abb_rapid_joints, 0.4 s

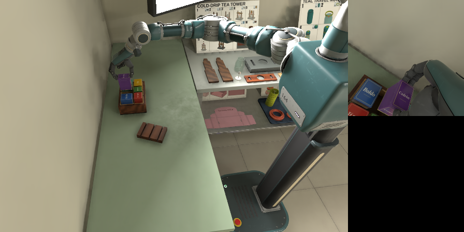R joints 68 61 -62 75 68 -59 15, 656 -408 173, 0 -1 -100, 100 -4 0, 51, tips 15 14 124, 23 80 125, 7 80 125, -10 43 56, -22 42 51. Torso joints 705. Base. Camera 544 430 787, -10 -66 -74, -99 15 0
MoveAbsJ [68.0,60.8,-62.1,74.7,68.1,-59.3,14.8], vmax, fine, tool0;
g_MoveTo 51.0;
Set_thumb [14.9,14.4,124.1];
Set_index [23.3,80.2,125.3];
Set_middle [6.8,80.4,124.9];
Set_ring [-10.3,42.9,55.8];
Set_little [-22.0,42.1,50.8];
Set_torso [705.1];
Set_base [0.0,0.0,0.0];

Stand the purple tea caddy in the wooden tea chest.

MoveAbsJ [67.6,60.2,-62.3,74.0,68.0,-59.1,14.7], vmax, fine, tool0;
g_MoveTo 36.5;
Set_thumb [16.9,31.4,122.1];
Set_index [22.5,71.1,124.4];
Set_middle [5.8,72.4,123.9];
Set_ring [-10.1,42.3,56.0];
Set_little [-21.6,42.1,50.6];
Set_base [0.1,0.0,0.0];
